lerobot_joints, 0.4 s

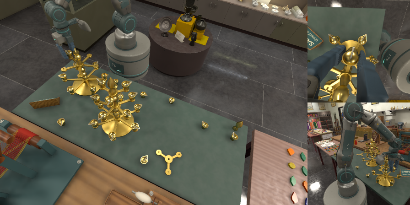R joints 15 9 125 0 47 -98, 410 -101 199, -2 1 -100, -99 12 2, 36. Torso joints 158. Base. Camera 874 710 878, -53 -26 -81, -54 84 9
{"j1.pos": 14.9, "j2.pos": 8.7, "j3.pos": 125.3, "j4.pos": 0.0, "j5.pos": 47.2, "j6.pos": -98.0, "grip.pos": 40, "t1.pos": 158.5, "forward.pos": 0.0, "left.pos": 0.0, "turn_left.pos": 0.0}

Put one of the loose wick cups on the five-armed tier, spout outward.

{"j1.pos": 14.9, "j2.pos": 8.6, "j3.pos": 125.7, "j4.pos": 0.0, "j5.pos": 46.9, "j6.pos": -98.0, "grip.pos": 55, "t1.pos": 158.4, "forward.pos": 0.0, "left.pos": 0.0, "turn_left.pos": 0.0}
